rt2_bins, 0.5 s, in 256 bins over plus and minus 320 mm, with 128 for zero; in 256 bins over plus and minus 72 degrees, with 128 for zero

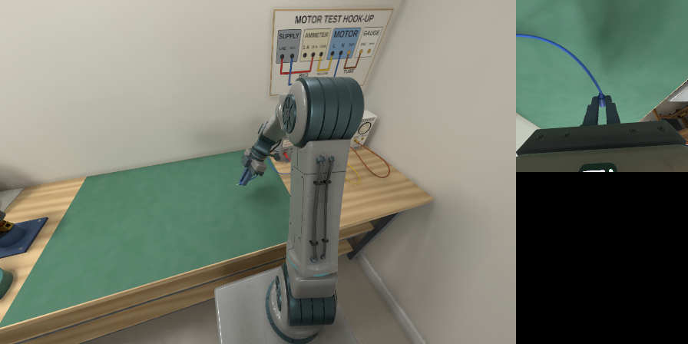R 483 44 90, -8 50 -86, -99 -16 0, 12. Base. Camera 2 126 609, 69 -21 -69, -29 -96 0

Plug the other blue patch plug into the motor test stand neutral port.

0 123 77 130 128 128 69 254 128 128 128
